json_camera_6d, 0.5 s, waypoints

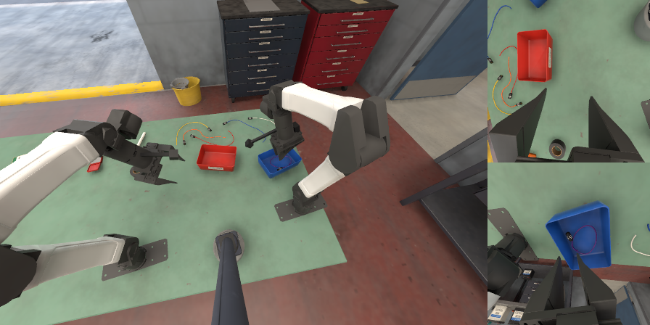R 137 -27 662, 31 58 75, -33 -67 66, 28. L -218 27 558, 36 34 87, -23 93 -27, 75. Camera 634, 0 -56 -83
{"right": {"position": [0.137, -0.027, 0.662], "rotation": [-0.890, 0.456, 0.016, -0.332, -0.671, 0.663], "gripper": 0.028}, "left": {"position": [-0.218, 0.027, 0.558], "rotation": [0.905, 0.101, -0.413, -0.229, 0.934, -0.273], "gripper": 0.075}}

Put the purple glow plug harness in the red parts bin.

{"right": {"position": [0.135, -0.010, 0.679], "rotation": [-0.841, 0.541, 0.027, -0.371, -0.612, 0.698], "gripper": 0.028}, "left": {"position": [-0.218, 0.027, 0.558], "rotation": [0.905, 0.101, -0.413, -0.229, 0.934, -0.273], "gripper": 0.075}}
